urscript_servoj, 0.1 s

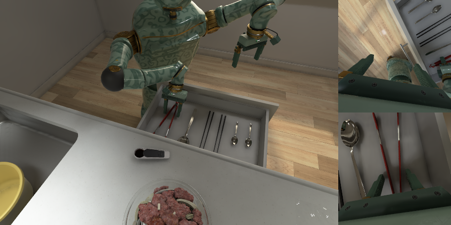R joints 124 27 -109 130 114 -118 7, 484 -149 22, 31 -31 -90, -70 -71 1, 58. L joints 156 42 -108 105 161 -115 98, 519 198 236, 0 0 -100, 0 -100 0, 110. Torso joints 93. Camera 1016 -383 735, -58 24 -77, 42 91 -3
servoj([2.1620, 0.4749, -1.8967, 2.2755, 1.9936, -2.0565, 0.1309]) # right
rq_move(119) # right
servoj([2.7178, 0.7396, -1.8798, 1.8384, 2.8064, -2.0124, 1.7019]) # left
rq_move(0) # left
set_torso([0.093])

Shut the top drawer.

servoj([2.1927, 0.4763, -1.8866, 2.2814, 2.0283, -2.0576, 0.1269]) # right
